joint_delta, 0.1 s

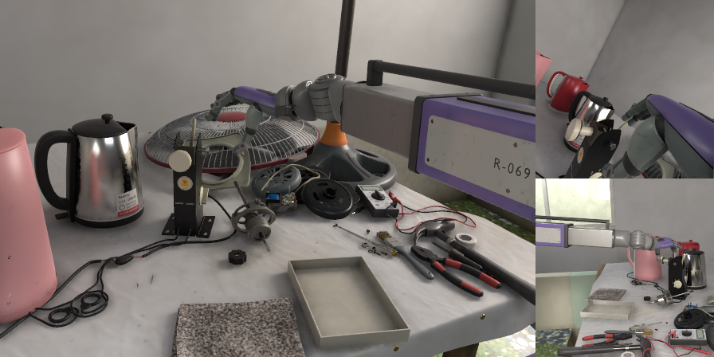R joints 5 84 166 70 -40 -64, 850 82 239, 40 45 -80, 78 30 56, 73, tips 15 -2 122, 21 85 123, 4 85 123, -13 111 117, -28 102 98. Torso joints 603. Camera -46 466 560, 81 -44 -40, -46 -89 5

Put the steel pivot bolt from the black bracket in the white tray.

R514478494570522595499t500500500i500500500m500501500r500501501
